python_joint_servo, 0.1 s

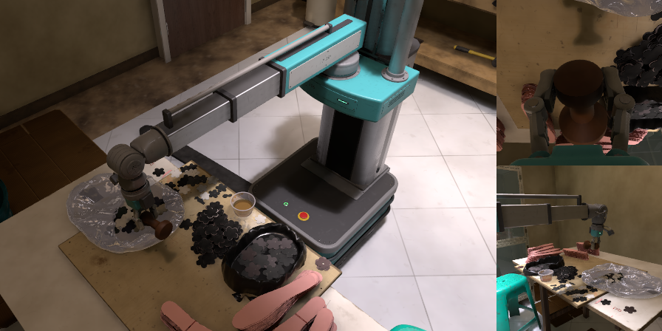R joints 1 164 184 8 -91 83, 876 18 135, -1 14 -99, -99 -12 0, 36. Torso joints 511. Camera 1201 710 1026, -51 -51 -70, -70 71 0
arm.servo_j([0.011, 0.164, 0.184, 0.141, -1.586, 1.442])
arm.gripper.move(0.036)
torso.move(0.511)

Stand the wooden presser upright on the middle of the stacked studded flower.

arm.servo_j([-0.022, 0.148, 0.168, 0.036, -1.575, 1.378])
arm.gripper.move(0.028)
